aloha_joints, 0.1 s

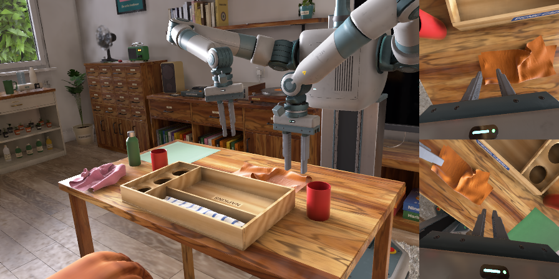R joints 118 51 -121 129 -81 68 42, 468 -232 133, 0 9 -100, 50 -86 -8, 18. L joints 115 11 -129 117 100 -50 93, 486 32 59, 0 0 -100, 0 -100 0, 42. Torso joints 603. Base. Camera 1415 495 460, -73 -63 -28, -64 77 -6
[2.003, 0.199, -2.246, 2.037, 1.752, -0.881, 1.623, 0.33, 2.051, 0.883, -2.108, 2.258, -1.408, 1.182, 0.741, 0.14, 0.603, 0.000, 0.000, 0.000]

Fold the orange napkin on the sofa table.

[1.955, 0.205, -2.236, 2.024, 1.704, -0.897, 1.642, 0.33, 2.052, 0.883, -2.107, 2.258, -1.406, 1.182, 0.740, 0.14, 0.603, 0.000, 0.000, 0.000]
